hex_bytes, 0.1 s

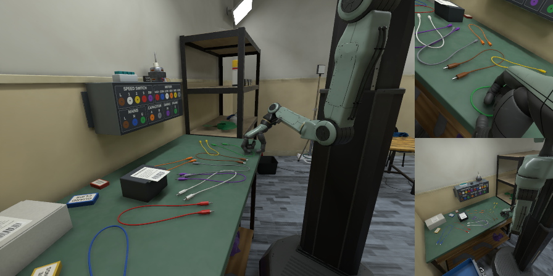R 236 369 937, -2 97 -24, -100 0 9, 13, tips 22 34 129, 23 79 131, 8 52 90, -14 49 80. Base. Camera 1173, -1 28 96, 100 3 0

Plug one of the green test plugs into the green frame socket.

82281B7597FE814857EA180081C7F38007E17F48047FE7EB800800800800800800
